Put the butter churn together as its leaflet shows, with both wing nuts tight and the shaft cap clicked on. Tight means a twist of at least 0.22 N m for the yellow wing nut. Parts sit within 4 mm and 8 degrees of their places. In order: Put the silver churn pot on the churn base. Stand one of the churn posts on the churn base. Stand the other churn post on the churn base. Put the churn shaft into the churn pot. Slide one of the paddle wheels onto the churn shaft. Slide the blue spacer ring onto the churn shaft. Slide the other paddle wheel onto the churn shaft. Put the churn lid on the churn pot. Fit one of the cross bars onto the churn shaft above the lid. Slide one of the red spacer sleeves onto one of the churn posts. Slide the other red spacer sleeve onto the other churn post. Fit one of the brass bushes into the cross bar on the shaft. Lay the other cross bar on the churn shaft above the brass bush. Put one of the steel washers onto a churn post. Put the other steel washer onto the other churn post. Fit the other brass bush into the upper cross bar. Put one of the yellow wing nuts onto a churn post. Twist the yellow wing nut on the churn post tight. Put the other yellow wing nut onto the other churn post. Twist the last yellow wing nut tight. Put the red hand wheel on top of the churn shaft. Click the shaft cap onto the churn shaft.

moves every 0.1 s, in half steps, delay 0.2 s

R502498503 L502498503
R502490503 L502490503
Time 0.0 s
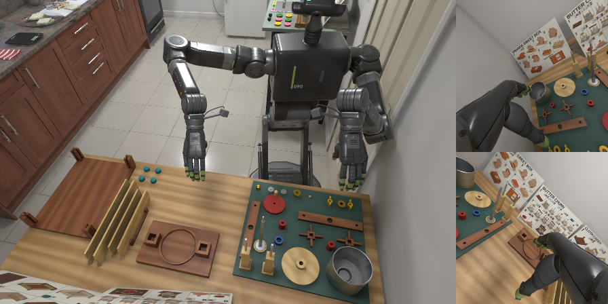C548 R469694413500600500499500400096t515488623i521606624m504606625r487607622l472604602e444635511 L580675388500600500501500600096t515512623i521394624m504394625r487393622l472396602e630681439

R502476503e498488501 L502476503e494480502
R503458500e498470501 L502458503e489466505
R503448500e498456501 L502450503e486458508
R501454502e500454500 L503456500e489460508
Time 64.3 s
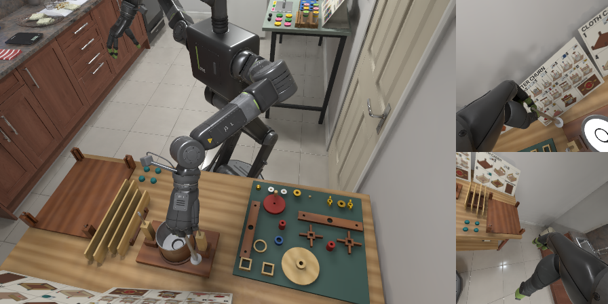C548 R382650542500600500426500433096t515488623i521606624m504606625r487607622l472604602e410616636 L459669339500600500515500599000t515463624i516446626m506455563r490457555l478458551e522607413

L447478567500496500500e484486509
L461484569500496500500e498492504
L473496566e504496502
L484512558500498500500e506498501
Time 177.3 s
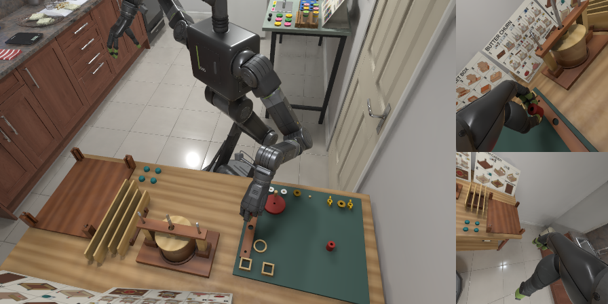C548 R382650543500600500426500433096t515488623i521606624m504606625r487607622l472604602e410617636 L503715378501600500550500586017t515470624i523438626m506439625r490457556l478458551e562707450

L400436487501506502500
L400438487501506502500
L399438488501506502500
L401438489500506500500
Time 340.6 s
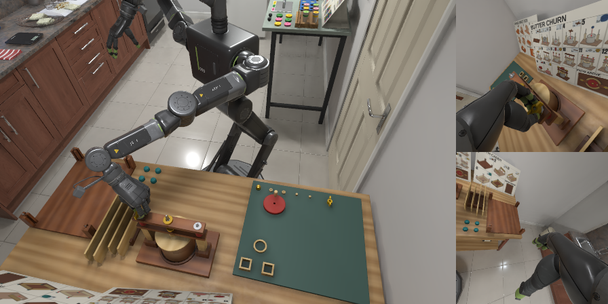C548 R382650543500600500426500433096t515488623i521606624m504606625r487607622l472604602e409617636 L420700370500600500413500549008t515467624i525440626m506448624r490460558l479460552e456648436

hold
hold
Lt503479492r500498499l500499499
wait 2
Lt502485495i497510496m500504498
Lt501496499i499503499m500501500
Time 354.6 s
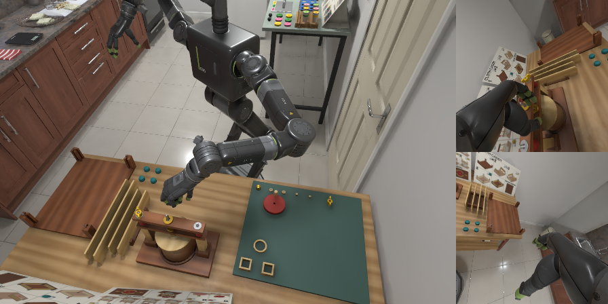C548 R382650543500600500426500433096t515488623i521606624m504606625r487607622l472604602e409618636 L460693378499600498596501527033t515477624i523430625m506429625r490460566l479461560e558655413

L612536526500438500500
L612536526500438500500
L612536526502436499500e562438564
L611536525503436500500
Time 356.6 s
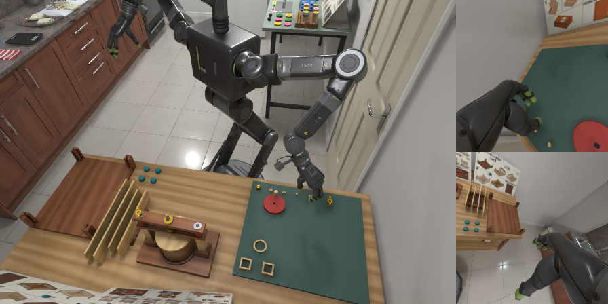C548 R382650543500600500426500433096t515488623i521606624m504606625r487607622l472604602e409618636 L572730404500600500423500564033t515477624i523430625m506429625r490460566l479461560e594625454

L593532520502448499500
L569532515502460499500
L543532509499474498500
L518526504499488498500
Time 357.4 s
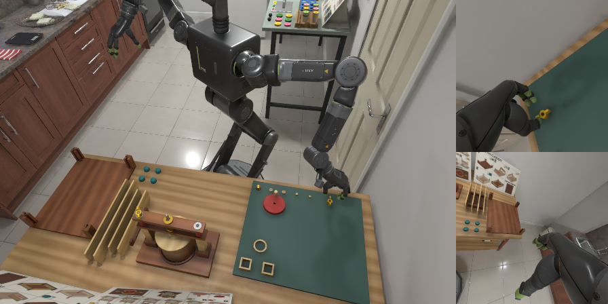C548 R382650543500600500426500433096t515488623i521606624m504606625r487607622l472604602e409617636 L596742409500600500403500523033t515477624i523430625m506429625r490460566l479461560e594630453

hold
hold
L494498499
L493498500
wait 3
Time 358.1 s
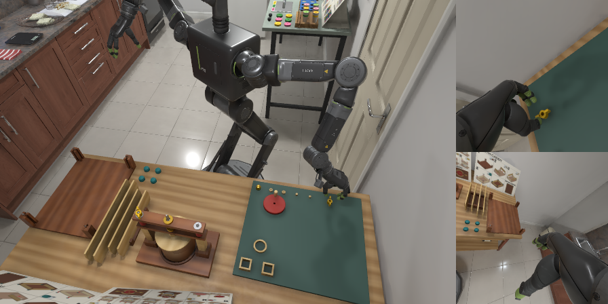C548 R382650543500600500426500433096t515488623i521606624m504606625r487607622l472604602e409617636 L596742409500600500403500523033t515477624i523430625m506429625r490460566l479461560e594630453

L499508498
L499522498503502500500
L497534500
L497540500
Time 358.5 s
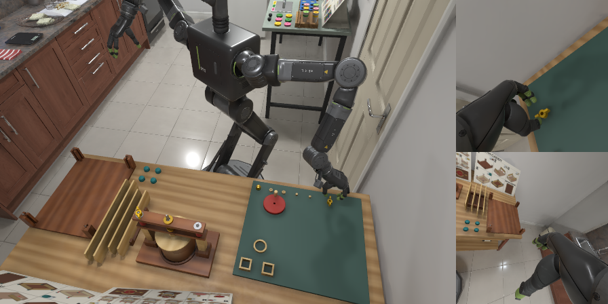C548 R382650543500600500426500433096t515488623i521606624m504606625r487607622l472604602e409617636 L596744409500600500403500523033t515477624i523430625m506429625r490460566l479461560e594631451

L497536500
L497530500500502500500
L499516498
hold
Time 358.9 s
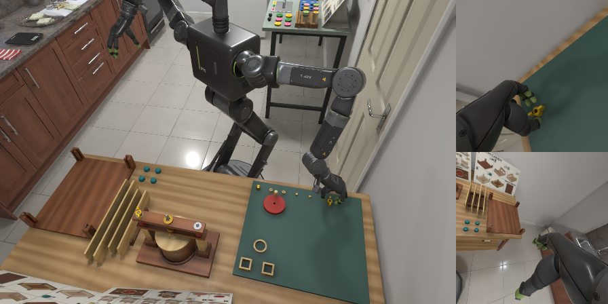C548 R382650543500600500426500433096t515488623i521606624m504606625r487607622l472604602e409617636 L596751409500600501403500524033t515477624i523430625m506429625r490460566l479461560e592635446

hold
hold
Lt500496500i500504500m500504500
hold
Lt500496500i500504500m500504500
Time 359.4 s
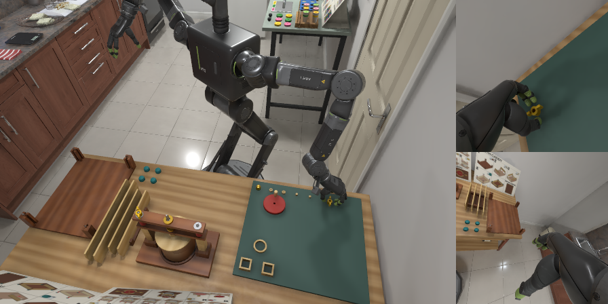C548 R382650543500600500426500433096t515488623i521606624m504606625r487607622l472604602e409617636 L596752409500600501403500524032t515477624i523430625m506430625r490460566l479461560e592635445

Lt500496500i500504500m500504500
Li500504500m500504500
Lt500497500i500504500m500504500
Lt500497500i500504500m500504500
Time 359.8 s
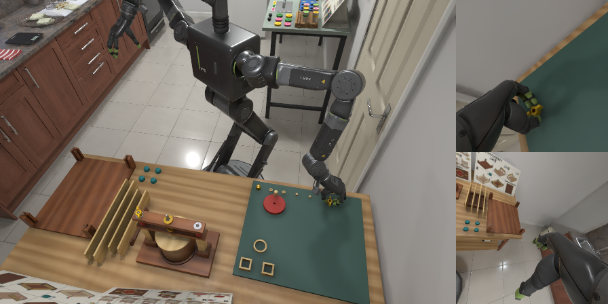C548 R382650543500600500426500433096t515488623i521606624m504606625r487607622l472604602e409617636 L596752409500600501403500524020t515471624i523436625m506436625r490460566l479461560e592635445

Lt500497500i500504500m500504500
Lt499497500i500505500m500504500
Lt499501500i500505500m500504500
Lt500497499i500501499m500501499
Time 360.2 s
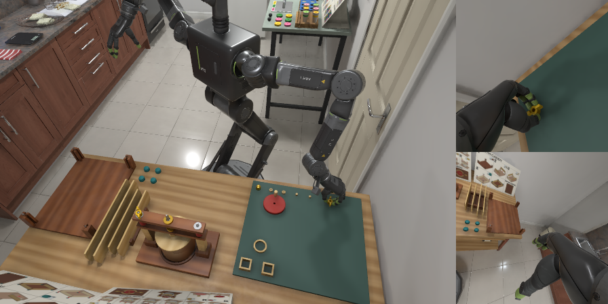C548 R382650543500600500426500433096t515488623i521606624m504606625r487607622l472604602e409617636 L596752409500600501403500524015t515470624i524440626m506440625r490460566l479461560e592635445

Lt501489497i499503498m500503498r500500498l500500498
Lt502482495i499504498m500505497r500500497
Lt502483495i499507498m500507497l501500497
Lm500508497r500500497
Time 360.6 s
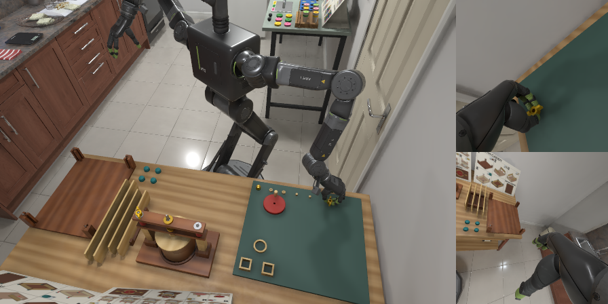C548 R382650543500600500426500433096t515488623i521606624m504606625r487607622l472604602e409617636 L596752409500600501403500524012t515468624i523441625m506440625r490460565l479461558e592635445

Li499508497r500500497l501499497
Lr500500497
Lr500500497l500500498
Li498507498r500500497l500500498
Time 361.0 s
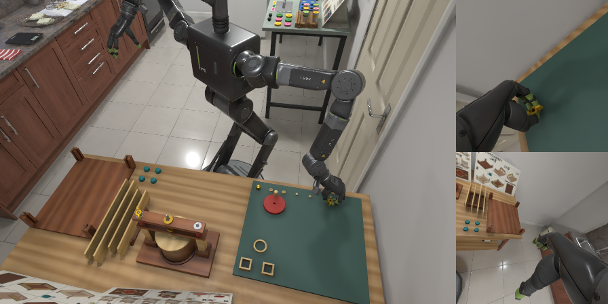C548 R382650543500600500426500433096t515488623i521606624m504606625r487607622l472604602e409617636 L596752409500600501403500524011t515467624i524442625m507440625r490460561l479460555e592635445

L497494500
L497476500r500499498l500499498
L494458499
L481446494500502500500
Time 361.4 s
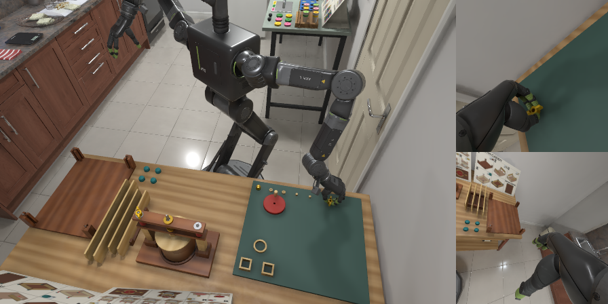C548 R382650543500600500426500433096t515488623i521606624m504606625r487607622l472604602e409617636 L596751409500600501403500524012t515467624i524441625m507440625r491460558l479460553e592634446

L462444488500508500500r499499499l500499499
L433446474500514500500
L409448464500518500500e501500502
L394450458500520500500r500499499l500500499
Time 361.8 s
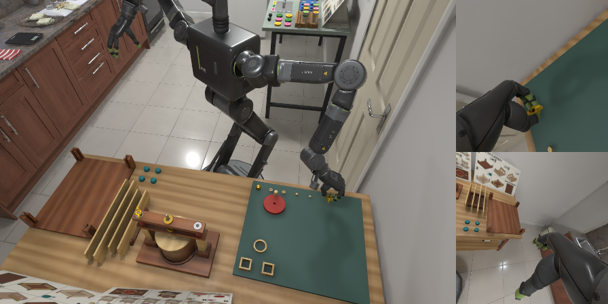C548 R382650543500600500426500433096t515488623i521606624m504606625r487607622l472604602e409617636 L589740407500600501404500529012t515467624i524441625m507440625r490459557l478458552e593630451

L393450456500522500500
L392452459500522500500
L392450459500522500500
L392452459498522501500
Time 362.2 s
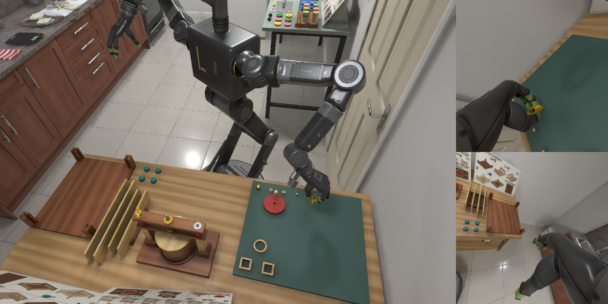C548 R382650543500600500426500433096t515488623i521606624m504606625r487607622l472604602e409617636 L569731399500600501409500542012t515467624i523441625m507440625r490458556l478458551e592632447

L393450456498522501500
L392452459500522500500
L392450459500522500500
L392452459500522500500
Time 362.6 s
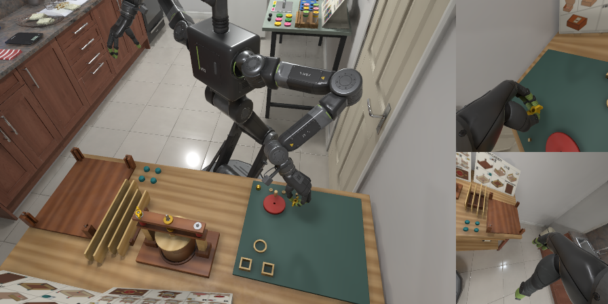C548 R382650543500600500426500433096t515488623i521606624m504606625r487607622l472604602e409617636 L548721390500600500417500555012t515467624i523441625m507440625r490458556l478458551e587637438

L393450456500522500500
L393450456500522500500
L392450459500522500500
L392452459498522501500
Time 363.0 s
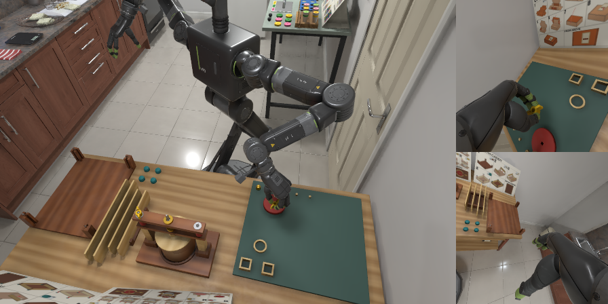C548 R382650543500600500426500433096t515488623i521606624m504606625r487607622l472604602e409617636 L525710381500600500427500568012t515467624i523441625m507440625r490458556l478458551e579643428

L392452459498522501500t503485495m499509496r500499500
L393450456500522500500
L391450457500522500500
L391450457500522500500e416512454
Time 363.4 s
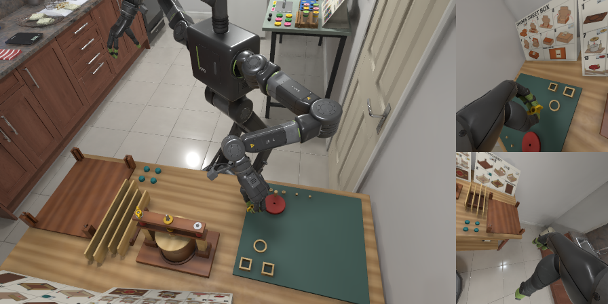C548 R382650543500600500426500433096t515488623i521606624m504606625r487607622l472604602e409617636 L507702374500600500436500577011t516467624i523441625m506441625r490457556l478458551e566650417

L392450459497522500500e415504460
L394450458497522500500t501487496i499506498m500506497e411502465
L395456459498522501500t500490497i499505498m500505498e409498469
L403470463498520501500t500488497i499506498m500506498
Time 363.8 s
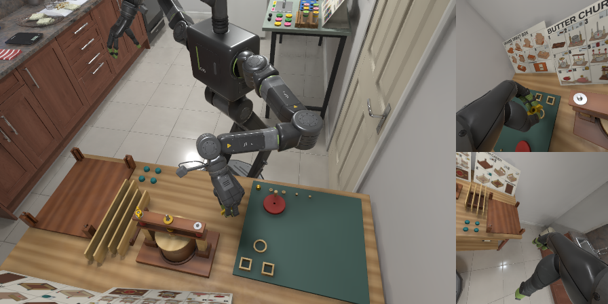C548 R382650543500600500426500433096t515488623i521606624m504606625r487607622l472604602e409617636 L484691364500600500450500587011t517467624i524441625m506441625r490457556l478458551e549651409

L416486469498516501500t500486496i499507498m500507497
L442506477498512501500t501484495
L468520486i499507497m500508496
L488518494
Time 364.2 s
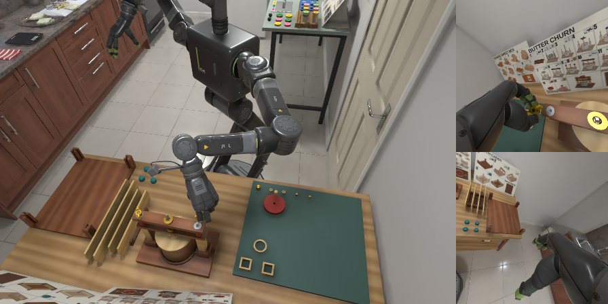C548 R382650543500600500426500433096t515488623i521606624m504606625r487607622l472604602e409618636 L470689359500600500459500591012t516467624i524441625m506440625r490457556l478458551e534651405

L497508500
hold
hold
hold
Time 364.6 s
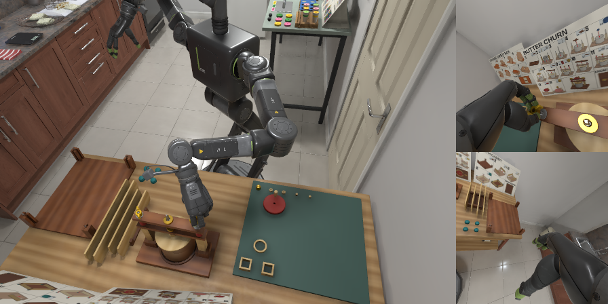C548 R382650542500600500426500433096t515488623i521606624m504606625r487607622l472604602e409618636 L468692358500600500460500591011t516467624i524442625m507440625r490457556l478458551e533652405

hold
hold
hold
L503500500
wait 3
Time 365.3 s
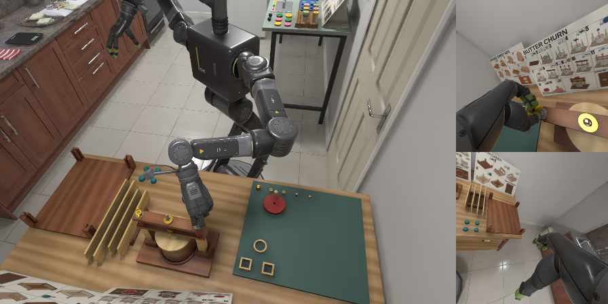C548 R382650542500600500426500433096t515488623i521606624m504606625r487607622l472604602e409618636 L468692358500600499460500591011t516467624i524442625m507440625r490457556l478458551e534653405

L499500498500500497500
L496504498503500493500
L494508499503500490500
L494512499501500492500
L497512500500500493500
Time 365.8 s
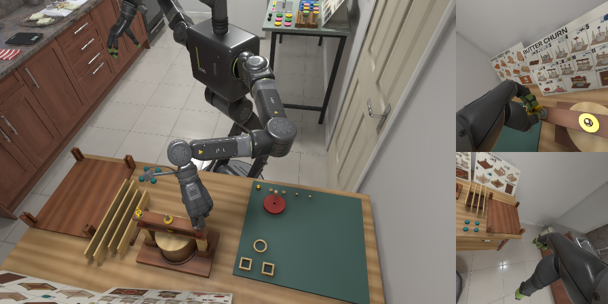C548 R382650542500600500426500433096t515488623i521606624m504606625r487607622l472604602e409618636 L468693358504600501460501591011t516467624i524442625m507440625r490457556l478458551e532653405

L500512500
L500510500
L500512500
L500512500
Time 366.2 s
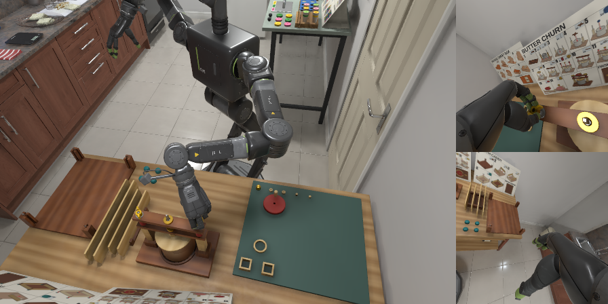C548 R382650543500600500426500433096t515488623i521606624m504606625r487607622l472604602e409618636 L468696358506600501460502592011t516467624i524442625m507440625r490457556l478458551e530654405

L500512500
L500508500
hold
hold
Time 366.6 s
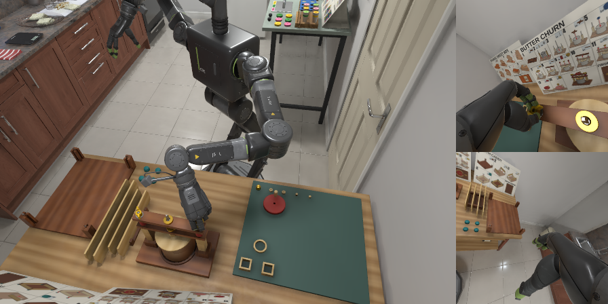C548 R382650543500600500426500433096t515488623i521606624m504606625r487607622l472604602e409618636 L468698358506600501460502591011t516467624i524442625m507440625r490457556l478458551e530654405

L500500500502544499500
L499498498502586499500
L503498500500612500500e597484519
L503498500498614501500
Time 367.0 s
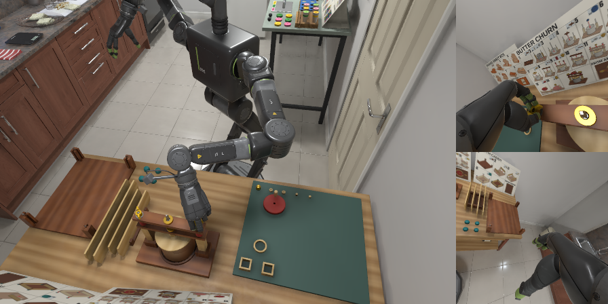C548 R382650543500600500426500433096t515488623i521606624m504606625r487607622l472604602e409618636 L468698358507600499494501600011t517467624i524441625m507441625r490457556l478458551e537654406

L501498502498612501500
L500500500500610503500
L500498500500602503500
L500498497500596503500
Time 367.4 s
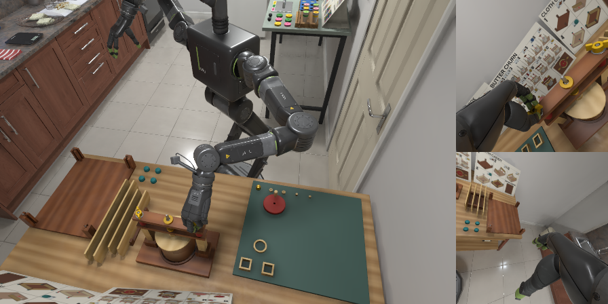C548 R382650543500600500426500433096t515488623i521606624m504606625r487607622l472604602e409618636 L468698359505600495556501583011t517467624i524441625m507441625r490457556l478458551e552652410

L500498497498590501500
L500498497500590500500
L499498498501588502500
L497498500500564503500
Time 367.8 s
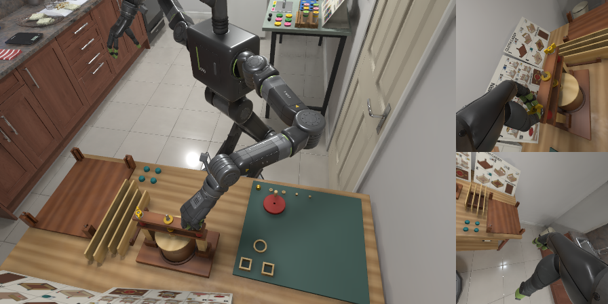C548 R382650543500600500426500433096t515488623i521606624m504606625r487607622l472604602e409618636 L468698358501600493594501534011t517467624i524441625m507441625r490457556l478458551e555652411

L497498500500532503500
Lt499486495i499506499m499507497
Lt498490497i499504499m499506498
hold
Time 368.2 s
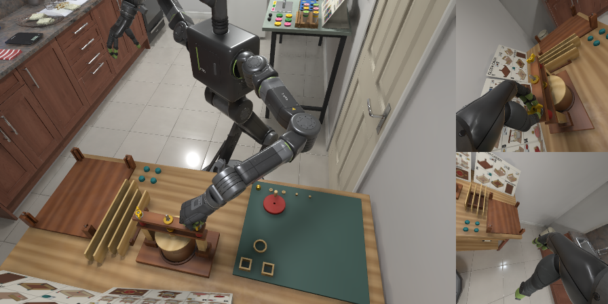C548 R382650542500600500426500433096t515488623i521606624m504606625r487607622l472604602e409618636 L468698358498600493600502506011t517467624i524441625m507441625r490457556l478458551e551653410

Lt499494498i499503499m500504498
Lt500499500i500501500m500501500
Lt501500500i500499500m500499500
Lt501501500i500498500m500498500
Lt500501500i500498500m500498500
Lt500502500i500497500m500497500
Lt499508500i500492500m500492500r500501502l500501502
Lt498513500i500487500m500487500r500503504l500501503
